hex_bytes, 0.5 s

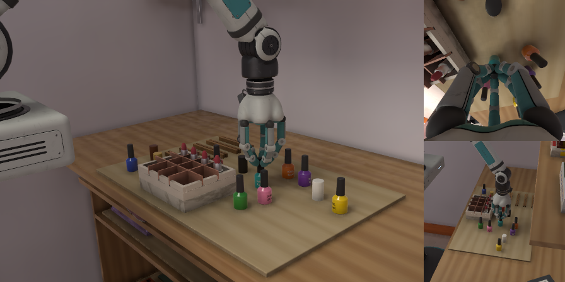R 95 330 912, 0 100 0, 82 0 -58, 14, tips 0 -15 147, 14 -4 147, 9 12 147, -9 13 147, -14 -5 147. Base. Camera 1270, -1 30 95, 100 5 0

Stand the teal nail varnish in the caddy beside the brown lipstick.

7EB7E2723800800800FFF8008537B976982E7917A778B79484679C79E890828796800800800
